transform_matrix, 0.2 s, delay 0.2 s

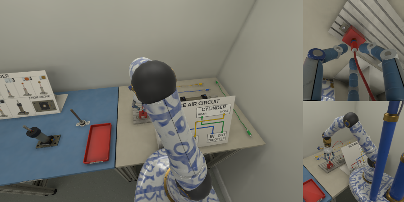R 482 134 120, 1 0 -100, 16 -99 0, 26, tips 0 -21 147, 19 11 147, -18 11 147. Base. Head -8 50. Camera 16 140 735, 64 -9 -77, -14 -99 0
matrix: 0.987 0.160 0.009 0.482 0.160 -0.987 -0.003 0.134 0.009 0.004 -1.000 0.120; gripper: 0.026; thumb: 0.000 -0.021 0.147; index: 0.019 0.011 0.147; middle: -0.018 0.011 0.147
base: 0.000 0.000 0.000
head: -0.140 0.871

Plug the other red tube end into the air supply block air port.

matrix: 0.987 0.160 0.001 0.484 0.160 -0.987 -0.002 0.131 0.000 0.002 -1.000 0.119; gripper: 0.012; thumb: 0.000 -0.013 0.147; index: 0.012 0.007 0.147; middle: -0.012 0.007 0.147
head: -0.140 0.870
